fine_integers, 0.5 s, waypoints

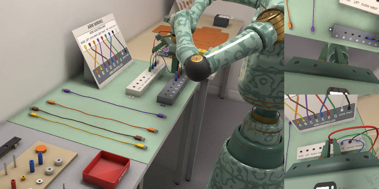R 580 -27 164, 71 1 -71, 1 -100 0, 11. L 407 212 179, 1 -1 -100, 1 -100 1, 23. Base. Camera 68 1526 729, 30 -84 -45, -92 -38 7
57970,-2678,16352,-28989,-189,-11985,1085,40667,21199,17920,31354,81,111,2284,0,0,0

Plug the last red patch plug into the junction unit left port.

59524,941,10222,-29004,-184,-11962,0,40702,22035,18001,31420,71,-174,2284,1,5,1
